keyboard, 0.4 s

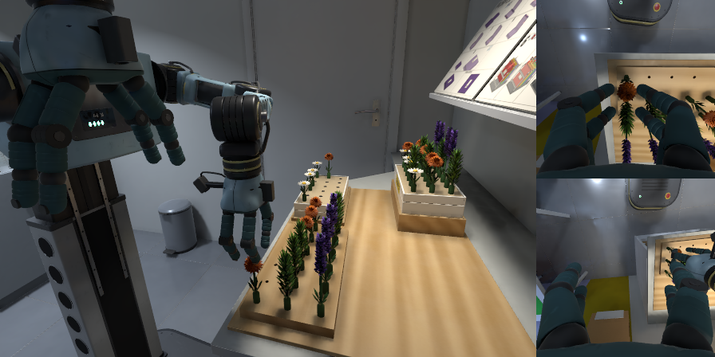R -153 67 257, 0 100 0, 42 0 91, 112, tips 19 -66 131, 19 66 131, -19 66 131, -19 -66 131. L -48 264 422, 0 100 0, 33 0 94, 28, tips 18 22 131, 19 -22 131, -19 -22 131, -19 22 131. Base. Camera 413, -2 32 95, 100 6 0

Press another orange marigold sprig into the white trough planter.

L> d1 f1 w2
